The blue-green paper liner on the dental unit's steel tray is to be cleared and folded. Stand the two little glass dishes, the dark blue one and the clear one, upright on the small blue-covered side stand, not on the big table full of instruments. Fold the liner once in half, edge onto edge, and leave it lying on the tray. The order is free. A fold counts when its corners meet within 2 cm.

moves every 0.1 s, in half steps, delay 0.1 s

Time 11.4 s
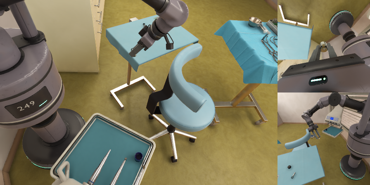C552 R506627408454585525451499413030e466538376

R510500592502538498500
R512510594502538498500
R514526596502540498500
R512544592502538498500
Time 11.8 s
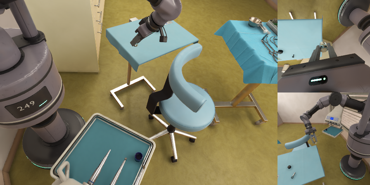C552 R508630428463585537428499430030e464538382

R511560580502532498500
R510568563502524498500
R506560542500514498500
R504544523500506498500
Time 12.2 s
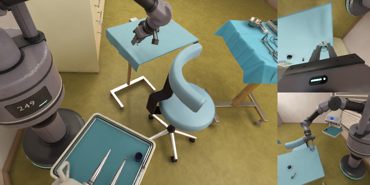C552 R510643442470585543417499444030e465546388

R502524511
hold
hold
hold
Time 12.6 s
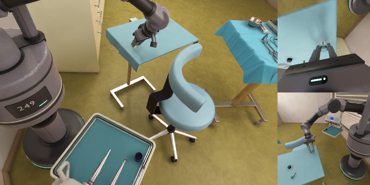C552 R510646443471585544417500445030e465548389

R500504500
R500508500
R500510500
R500510500
R500510500
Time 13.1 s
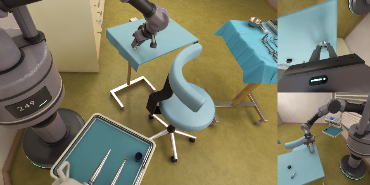C552 R510648443470585544417500445030e466550389

R500510500
R500512500
R500500500
hold
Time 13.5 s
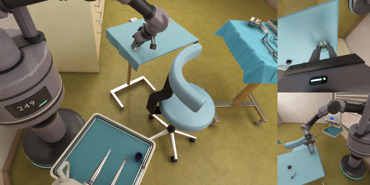C552 R510649443471585544417500445029e466550389

hold
hold
hold
hold
R500500500500500500521
